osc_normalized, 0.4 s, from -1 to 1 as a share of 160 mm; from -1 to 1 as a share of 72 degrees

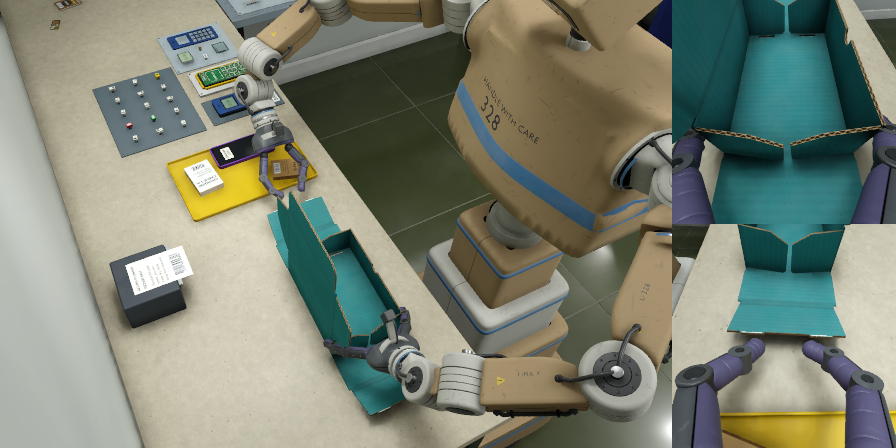R 421 -282 52, 1 79 -62, 100 -1 0, 33, tips 0 -25 146, 0 24 147. L 435 99 49, 1 -82 -57, -100 -1 0, 126, tips 0 81 142, 0 -75 145. Base. Camera 747 568 1053, -29 -56 -78, -90 44 2

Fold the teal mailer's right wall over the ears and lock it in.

[-0.050, 0.129, -0.206, 0.014, 0.000, -0.006, 0.48, 0.000, 0.000, 0.000, 0.000, 0.000, 0.000, -0.006, -0.008, -0.038, 0.000, 0.000, 0.000, -0.99, 0.000, 0.000, 0.000, 0.000, 0.000, 0.000, 0.000, 0.000, 0.000]
